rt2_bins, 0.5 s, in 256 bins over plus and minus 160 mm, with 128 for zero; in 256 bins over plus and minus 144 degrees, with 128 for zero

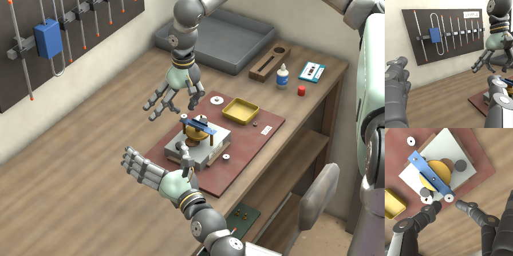R 568 -210 140, 1 0 -100, 85 52 1, 22, tips 0 -21 145, 23 100 132, 0 19 146, -23 101 131. L 577 72 225, 66 -74 14, -70 -67 -24, 126, tips 0 76 145, 23 -74 147, 0 -74 147, -23 -74 147. Base. Camera 277 1133 1249, 15 -74 -65, -98 -19 -1

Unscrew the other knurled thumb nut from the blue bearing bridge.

0 128 128 123 128 128 128 209 128 128 128 128 128 128 128 128 128 128 128 128 128 128 128 128 128 128 0 128 128 128 128 128 128 128 128 128 128 128 128 128 128 128
